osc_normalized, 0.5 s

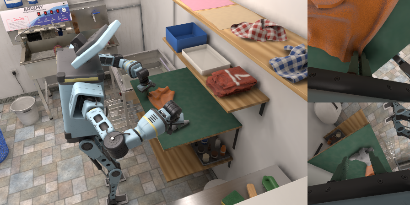R 418 -434 1102, 15 35 -92, -95 31 -4, 51. L 420 138 900, 9 3 -100, -89 -44 -9, 4. Base. Camera 69 -1358 2092, 20 75 -64, 95 -30 -5

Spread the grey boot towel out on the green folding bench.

[0.002, 0.038, -0.002, 0.063, -0.012, -0.019, 0.08, 0.029, -0.052, 0.137, -0.083, 0.001, 0.001, 1.00, 0.000, 0.000, 0.000]
